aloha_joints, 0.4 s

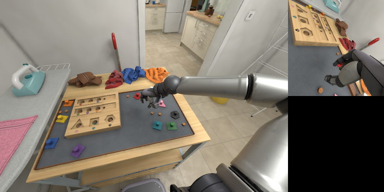R joints 148 53 33 122 -75 -31 23, 460 -101 978, -3 11 -99, 84 55 3, 18, tips 13 18 105, 13 61 105, 5 37 62, -8 34 56. Torso joints 728. Base. Head -12 47. Camera 128 -19 1400, 67 -15 -73, -21 -98 0
[2.574, 0.925, 0.569, 2.137, -1.313, -0.541, 0.408, 0.23, 0.013, 0.018, 0.105, 0.013, 0.061, 0.105, 0.005, 0.037, 0.062, -0.008, 0.034, 0.056, 0.728, 0.000, 0.000, 0.000, -0.216, 0.816]

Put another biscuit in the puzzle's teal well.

[2.601, 0.971, 0.528, 2.156, -1.554, -0.647, 0.614, 0.23, 0.013, 0.018, 0.105, 0.013, 0.061, 0.105, 0.005, 0.037, 0.062, -0.008, 0.034, 0.055, 0.727, 0.000, 0.000, 0.000, -0.217, 0.816]
